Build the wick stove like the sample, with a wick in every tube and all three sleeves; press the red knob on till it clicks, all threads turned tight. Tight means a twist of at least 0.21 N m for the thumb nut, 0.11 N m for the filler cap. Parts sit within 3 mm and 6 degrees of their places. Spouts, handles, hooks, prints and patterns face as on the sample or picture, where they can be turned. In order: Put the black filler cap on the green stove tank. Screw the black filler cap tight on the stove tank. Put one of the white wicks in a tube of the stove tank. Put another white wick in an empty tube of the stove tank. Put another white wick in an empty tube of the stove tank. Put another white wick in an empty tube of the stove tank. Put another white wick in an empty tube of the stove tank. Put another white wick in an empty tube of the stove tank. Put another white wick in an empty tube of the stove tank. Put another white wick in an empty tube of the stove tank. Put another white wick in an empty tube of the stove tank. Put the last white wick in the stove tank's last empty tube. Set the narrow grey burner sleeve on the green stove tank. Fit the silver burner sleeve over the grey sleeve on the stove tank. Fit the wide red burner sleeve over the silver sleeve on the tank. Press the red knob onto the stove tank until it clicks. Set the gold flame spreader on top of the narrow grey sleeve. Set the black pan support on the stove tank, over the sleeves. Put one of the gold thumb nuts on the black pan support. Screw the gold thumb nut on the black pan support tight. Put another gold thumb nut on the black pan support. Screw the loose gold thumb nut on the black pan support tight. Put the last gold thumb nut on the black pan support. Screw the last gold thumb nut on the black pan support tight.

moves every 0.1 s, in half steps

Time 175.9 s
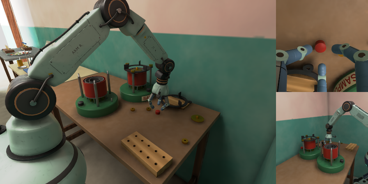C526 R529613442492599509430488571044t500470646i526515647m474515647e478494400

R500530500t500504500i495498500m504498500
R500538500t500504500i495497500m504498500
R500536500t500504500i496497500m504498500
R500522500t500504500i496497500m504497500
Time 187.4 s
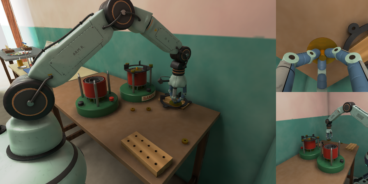C526 R549598433501600500549499587010t500488646i512507646m489506646e481494396

R400466526500524502500
R400468526500522502500
R402468526500522502500
R402466526500524502500
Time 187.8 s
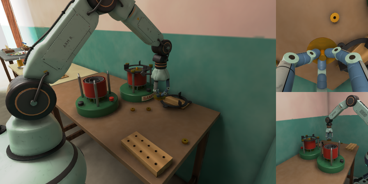C526 R527591439501600501564499577010t500488646i512507646m489506646e467481396

R400466526500524502500
R400466526500522502500
R400468526498522502500
R402468526500524502500
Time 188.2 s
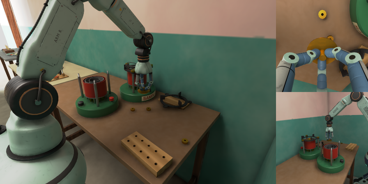C526 R505584445501600500576499565010t500488646i512507646m489506646e454473394

R404468526500524500500
R402466526500522500500
R400466528500522502500
R400466526500524502500
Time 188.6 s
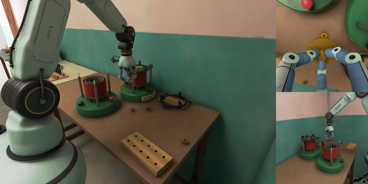C526 R487578449502600500585499552010t500488646i512507646m489506646e443467390

R400468526500524502500
R402466526500524502500
R404468526500522502500
R400468526500522502500
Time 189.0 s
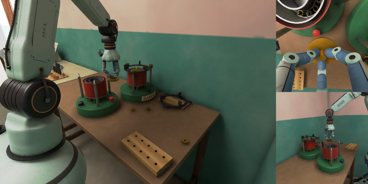C526 R462570456501600500594499535010t500488646i512507646m489506646e435464386

R400468526500524502500
R404470526500524502500
R412478525500522502500
R426492521502522502500
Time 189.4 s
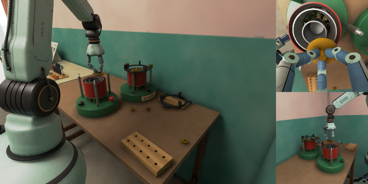C526 R442564461501600500598499518010t500488646i512507646m489506646e430462384

R454516513502518502500
R480532504500514502500
R496526502
hold
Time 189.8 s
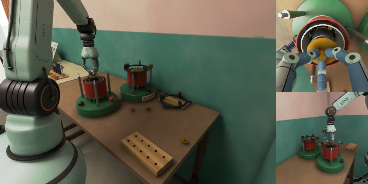C526 R435568463500600500600500508010t500488646i512507646m489506646e429463387

R500500500502500500500
hold
hold
R500508500
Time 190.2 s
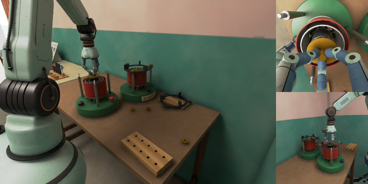C526 R435568463500600501600500507010t500488646i512507646m489506646e429463387

R500516498
R500518498
R500516500
R500518500
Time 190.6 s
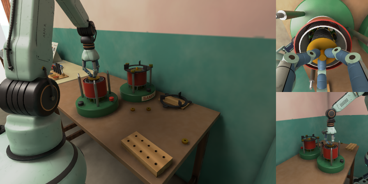C526 R435572463500600501600500508010t500488646i512507646m489506646e429464388

R500518500
R500510500
hold
Rt500514493i483489489m518490490
hold
Rt500510495i487492492m513492493
Rt500504499i495497498m505497498
Rt500499500i501501500m499501500
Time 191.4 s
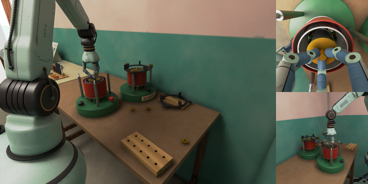C526 R435574463500600501600500507011t500487646i513507646m489506647e430464389

R500500500t500497500i502502500m497502500
R500496500t500495499i504502499m496502499
R500472500500504500500t500482499i515509500m484509499
R502450500500510500500t500478500i519511500m480512500
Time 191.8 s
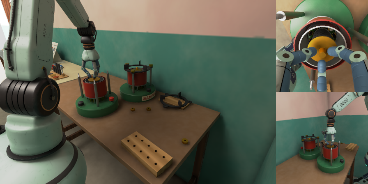C526 R435572463500600501600500506024t500480646i518511646m483509646e429464388

R518452498500516502500i515508501m484510501
R538466495500520502500t500492501
R568492495500524504500
R592516494500528506500
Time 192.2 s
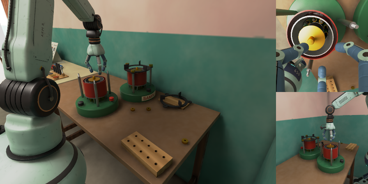C526 R446565462498600501599502489059t500463647i533518646m468519647e431463385

R604528494500528506500m499500500
R606530494500528506500
R606530492502528506500
R604528492502528506500
